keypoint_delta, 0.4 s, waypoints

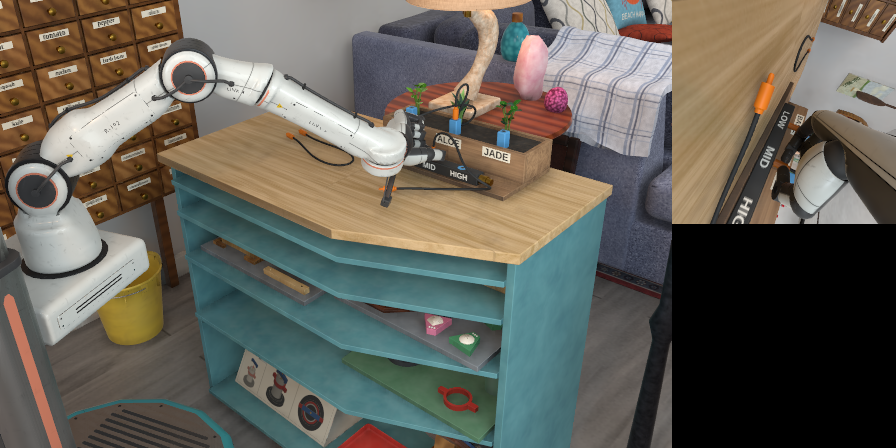R 204 678 1573, 82 32 48, -50 0 86, 0, tips 24 52 154, 26 79 157, 9 64 88, -15 62 79, -32 60 72. Camera 738, -2 48 88, 100 5 0

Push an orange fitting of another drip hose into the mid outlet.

R500522501500501499500501499t503522489i505478486m500501500r500501499l501500500
